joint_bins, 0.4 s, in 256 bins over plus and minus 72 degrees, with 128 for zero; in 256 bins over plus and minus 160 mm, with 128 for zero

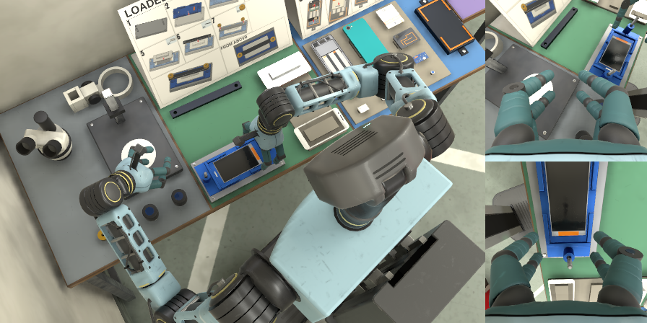R joints 36 40 -61 126 52 -97 87, 343 -91 860, 4 11 -99, 96 -28 1, 79, tips 18 -47 131, 19 47 131, -19 47 131, -19 -47 131. L joints 14 20 -5 106 63 -93 37, 480 135 913, 18 -69 -70, -97 -25 1, 34, tips 19 25 131, 19 -25 131, -19 -25 131, -19 25 131. Torso joints 711. Base. Camera 24 297 2151, 24 -24 -94, -69 -72 1

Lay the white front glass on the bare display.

116 169 134 145 136 145 117 181 128 128 128 128 128 128 128 128 128 128 128 128 128 128 128 128 128 128 128 77 128 128 128 128 128 128 128 128 128 128 128 128 128 128 128 128
